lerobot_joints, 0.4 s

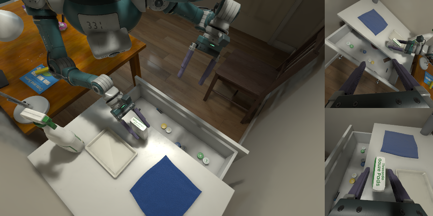R joints 29 4 -54 91 -163 59 13, 397 102 58, 51 52 -69, 71 -70 0, 54. L joints -14 55 46 127 -86 99 20, 277 298 217, 42 -42 -80, -11 -90 42, 80. Torso joints 621. Camera 661 144 668, -51 7 -86, 10 99 2
{"right_j1.pos": 29.4, "right_j2.pos": 3.9, "right_j3.pos": -54.0, "right_j4.pos": 91.3, "right_j5.pos": -163.1, "right_j6.pos": 59.3, "right_j7.pos": 12.8, "right_grip.pos": 67, "left_j1.pos": -14.2, "left_j2.pos": 55.1, "left_j3.pos": 46.5, "left_j4.pos": 126.6, "left_j5.pos": -86.2, "left_j6.pos": 98.5, "left_j7.pos": 19.8, "left_grip.pos": 100, "t1.pos": 621.3}

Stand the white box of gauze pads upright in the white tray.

{"right_j1.pos": 29.1, "right_j2.pos": 3.9, "right_j3.pos": -54.1, "right_j4.pos": 90.6, "right_j5.pos": -163.2, "right_j6.pos": 58.4, "right_j7.pos": 12.7, "right_grip.pos": 60, "left_j1.pos": -14.2, "left_j2.pos": 55.1, "left_j3.pos": 46.5, "left_j4.pos": 126.6, "left_j5.pos": -86.2, "left_j6.pos": 98.5, "left_j7.pos": 19.8, "left_grip.pos": 100, "t1.pos": 621.3}
